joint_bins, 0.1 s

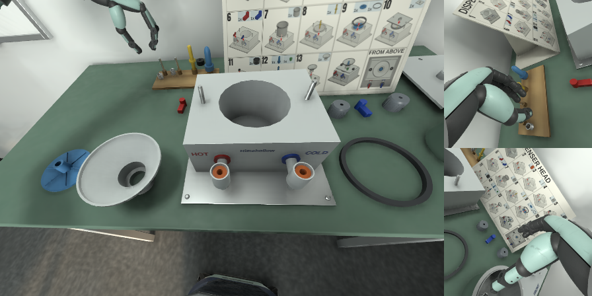R joints 145 103 -76 104 143 -102 46, 532 -309 220, 0 0 -100, 91 43 0, 81, tips 13 -10 103, 18 89 104, 3 90 105. L joints 114 74 -57 72 138 -96 7, 687 260 127, -2 -1 -100, -63 77 1, 19, tips 13 -24 104, 20 -55 105, 5 -55 105. Torso joints 36. Base. Camera 318 14 285, 55 14 -83, 14 -99 -7

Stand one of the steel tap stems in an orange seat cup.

128 128 128 128 128 128 128 255 128 128 128 128 128 128 128 128 128 130 120 124 112 118 133 129 62 128 128 128 128 128 128 128 128 128 128 128 128 128
